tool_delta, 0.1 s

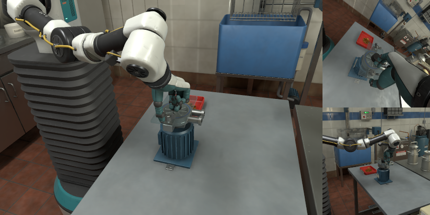R -3 352 535, 0 100 0, 53 0 85, 47, tips 15 18 124, 24 82 125, 6 79 125, -10 40 66, -21 39 60. Base. Camera 552, -3 53 85, 100 6 0

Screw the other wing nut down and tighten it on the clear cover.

R499500508500500500495t500502500i500495500m500495500r500500500l500500500 B500500500
